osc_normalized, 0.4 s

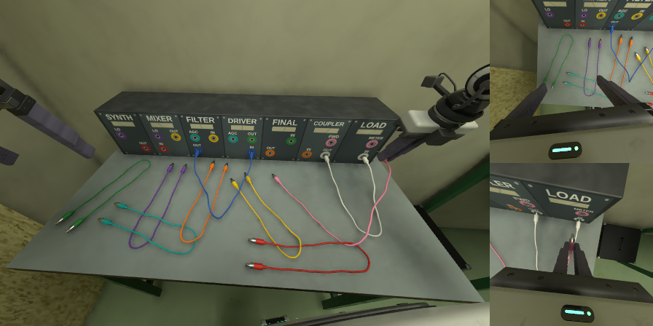R 457 -490 126, 28 -4 -96, -18 -98 -1, 13. L 431 331 260, 29 0 -96, 0 -100 0, 128. Base. Head -8 45. Camera 150 -11 467, 70 -9 -71, -13 -99 0

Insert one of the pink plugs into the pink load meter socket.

[0.180, -0.122, -0.067, -0.007, -0.010, -0.022, 1.00, 0.000, 0.000, 0.000, 0.000, 0.000, 0.000, -1.00, 0.000, 0.000, 0.000, 0.000, 0.000]
